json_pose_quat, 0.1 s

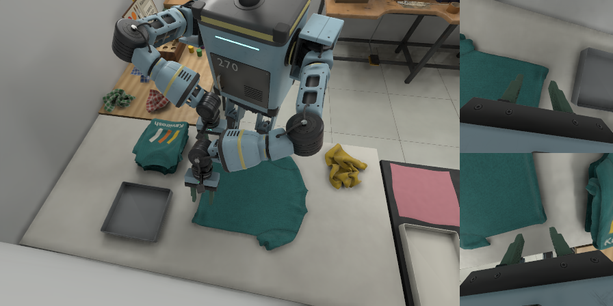R 327 10 965, 1 0 -100, 32 -95 0, 52. L 565 108 961, 40 13 -91, 33 -94 1, 52. Base. Camera 741 355 1741, -43 -28 -86, -50 87 -3
{"right": {"position": [0.327, 0.010, 0.965], "rotation": [0.001, -0.987, -0.161, -0.005], "gripper": 0.052}, "left": {"position": [0.565, 0.108, 0.961], "rotation": [0.029, -0.963, -0.163, -0.213], "gripper": 0.052}, "base": [0.000, 0.000, 0.000]}

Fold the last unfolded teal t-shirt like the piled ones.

{"right": {"position": [0.337, 0.010, 0.953], "rotation": [-0.001, -0.987, -0.161, -0.015]}, "left": {"position": [0.562, 0.101, 0.949], "rotation": [0.025, -0.968, -0.164, -0.187]}}
